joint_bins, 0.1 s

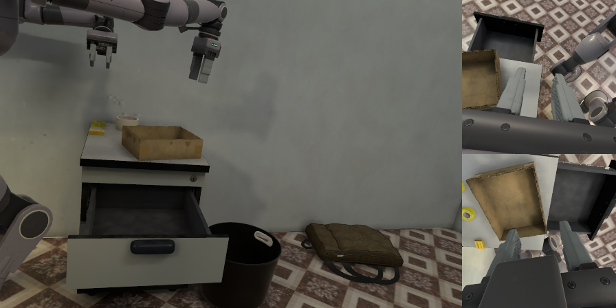R joints 83 37 -65 42 -105 106 -148, 562 -408 818, -11 7 -99, -48 -88 -1, 56. L joints 76 -6 -72 46 116 -90 95, 428 -115 815, -54 -54 -64, -70 71 -1, 37. Torso joints 222. Camera -442 -1062 919, 86 43 -27, 48 -87 15

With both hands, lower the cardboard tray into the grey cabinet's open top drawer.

130 128 127 127 129 129 128 152 130 128 126 128 131 128 129 101 121
